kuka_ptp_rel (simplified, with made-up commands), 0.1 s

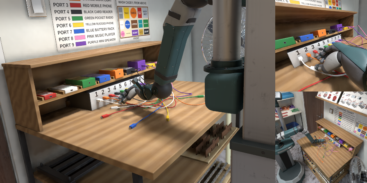R joints -76 70 87 -50 59, 196 711 819, -34 77 -54, 83 51 20, 17, tips 16 31 124, 24 63 125, 6 62 125. Torso joints 645. Base. Camera -554 8 1117, 75 61 -25, 61 -79 -8

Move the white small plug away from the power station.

PTP_REL {A1 -0.35, A2 1.00, A3 -2.60, A4 2.59, A5 2.06}
GRIP(12.5)
SET_thumb({thumb_x -1.0, thumb_y -7.4, thumb_z 1.9})
SET_index({index_x 1.0, index_y 1.6, index_z 1.0})
SET_middle({middle_x 0.0, middle_y 4.5, middle_z 1.8})
